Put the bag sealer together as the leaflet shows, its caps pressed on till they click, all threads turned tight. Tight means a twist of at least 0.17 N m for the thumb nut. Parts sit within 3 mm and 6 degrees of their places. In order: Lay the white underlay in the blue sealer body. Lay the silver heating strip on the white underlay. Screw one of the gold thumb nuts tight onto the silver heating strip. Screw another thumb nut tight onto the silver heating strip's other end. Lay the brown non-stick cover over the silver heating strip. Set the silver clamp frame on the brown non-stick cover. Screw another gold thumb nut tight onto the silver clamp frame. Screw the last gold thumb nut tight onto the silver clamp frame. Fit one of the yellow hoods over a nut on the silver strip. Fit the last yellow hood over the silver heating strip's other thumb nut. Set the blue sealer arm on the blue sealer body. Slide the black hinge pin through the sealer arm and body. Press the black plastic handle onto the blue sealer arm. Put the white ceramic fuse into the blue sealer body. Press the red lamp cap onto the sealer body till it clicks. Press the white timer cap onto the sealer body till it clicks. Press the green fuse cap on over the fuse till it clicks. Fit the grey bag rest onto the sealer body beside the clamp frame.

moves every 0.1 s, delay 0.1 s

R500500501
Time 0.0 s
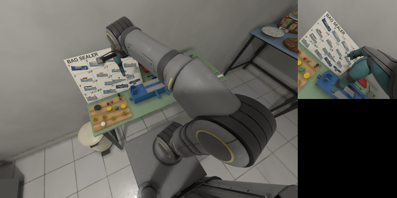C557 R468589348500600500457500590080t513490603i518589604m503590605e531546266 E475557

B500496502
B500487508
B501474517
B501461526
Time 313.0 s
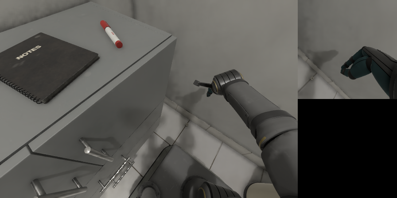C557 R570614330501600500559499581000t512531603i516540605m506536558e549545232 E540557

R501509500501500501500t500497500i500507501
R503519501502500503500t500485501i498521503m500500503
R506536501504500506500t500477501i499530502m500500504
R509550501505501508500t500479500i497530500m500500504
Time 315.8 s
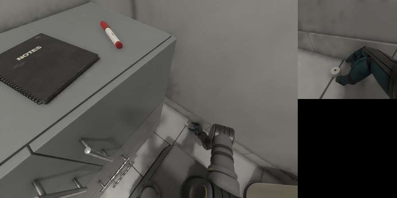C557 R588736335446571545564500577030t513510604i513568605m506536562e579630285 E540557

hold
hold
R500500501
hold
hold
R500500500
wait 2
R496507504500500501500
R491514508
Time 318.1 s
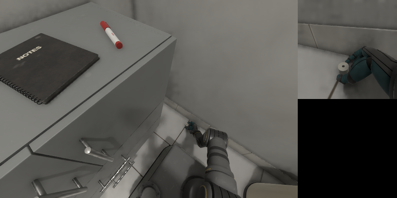C557 R583744340445571545564500577022t513514604i513563605m506536562e576638283 E540557

Rt500504500i500495500
Rt500504500i500495500
Rt500504500i500495500
Rt500504500i500495500
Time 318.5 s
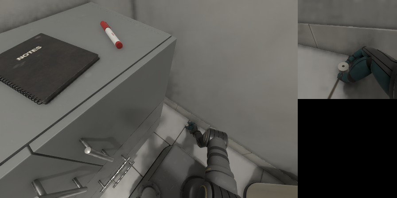C557 R583744340445571545564500577014t513519604i513557605m506536562e576638283 E540557

Rt500504500i500495500
Rt500501500i500498500
Rt500506499i501494498m500500499
Rt500510498i501490497m500500497
Rt501512497i502489496
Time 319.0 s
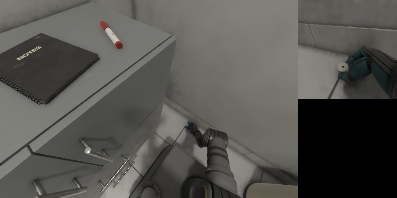C557 R583744340445571545564500577012t513520605i513554605m506536561e576638283 E540557

Rt501513497i502488497m500500497
Rt501513497m500500497
hold
Ri501488496m500500497
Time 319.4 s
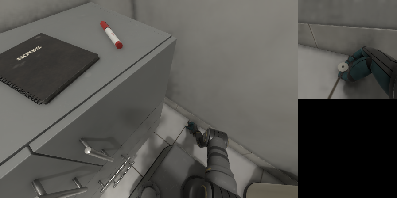C557 R583744340445571545564500577012t513521604i514554606m506536558e576638283 E540557

hold
hold
R502495498m500500498
R505489496499500499500
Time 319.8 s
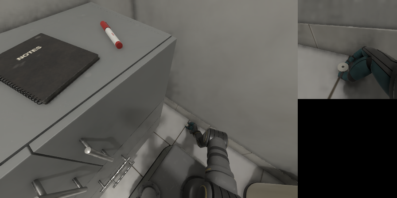C557 R583744339445571545564500577012t513521604i513554605m506536555e576638283 E540557

R510477491497500497500
R513465488496500495500m500501499e501457516
R510451487494499493500e496440519
R504440490493499492500e489429518
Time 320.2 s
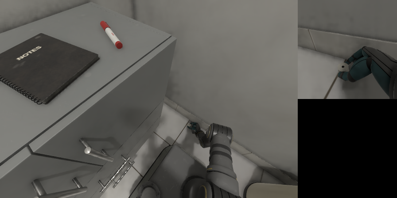C557 R587734336449575542564500577012t513521604i513554605m506537554e576625288 E540557

R497433494493499491500
R492432496493499491500
R490432498493498491500e472425499
R489432498492498492500e469426491
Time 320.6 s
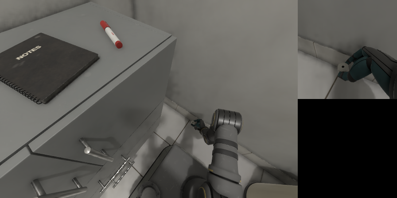C557 R585711334458584535563499577012t513521605i513554605m506537553e570598291 E540557

R488432499492498492500
R488432498493499492500
R489432498493499491500
R489432498493499491500
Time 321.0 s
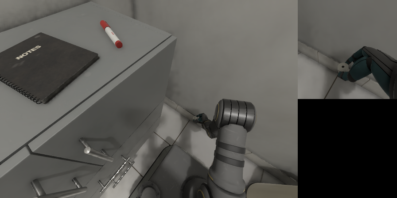C557 R581684333468591526562499578012t513521605i513554605m506537553e559574283 E540557

R489432499492499491500
R488432499492499491500
R488432499492499491500
R489431499493499491500
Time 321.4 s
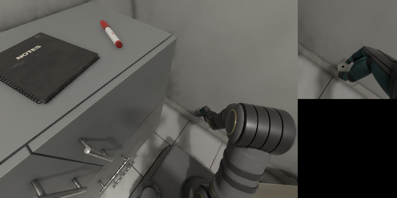C557 R578661332478596518561500579012t513521605i513554605m506537553e552555265 E540557

R489432499493499491500
R489432498492499491500
R488432498492499491500
R489432498492499491500
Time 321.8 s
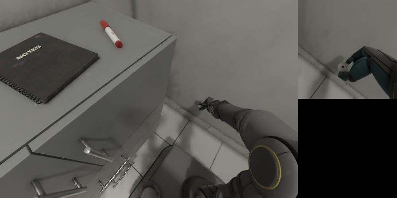C557 R575641331487599510561500580012t513521605i513554605m506537553e550547245 E540557

R489433499493499491500
R490436499493499491500
R491447499494499492500
R494461499
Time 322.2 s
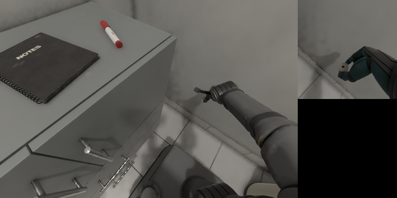C557 R571619330497600503560500580012t513521605i513554605m506537553e551545233 E540557

R497478500497500497500
hold
hold
hold
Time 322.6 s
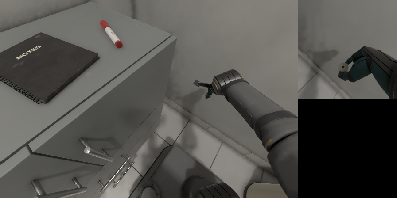C557 R570614330500600500560500580012t513521605i513554605m506537553e551545232 E540557

hold
R500498500
R500495500e498495499
R500491500e498490500
R501486500e499485500
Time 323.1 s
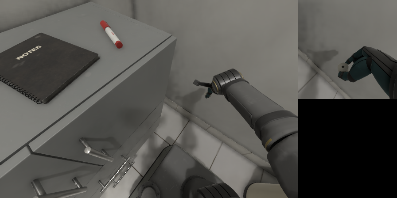C557 R570614330500600500560500580012t513521605i513554605m506537553e551546232 E540557

R501483500e500482500
R501479500e500479499
R501475500e500476499
R500471500e500474499
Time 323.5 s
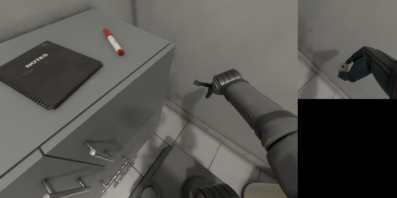C557 R570613330500600500560500580012t513521605i513554605m506537553e551546232 E540557

R501468500e500473498
R500469500e500473498
R501471500e500474499
R501474500e500474499
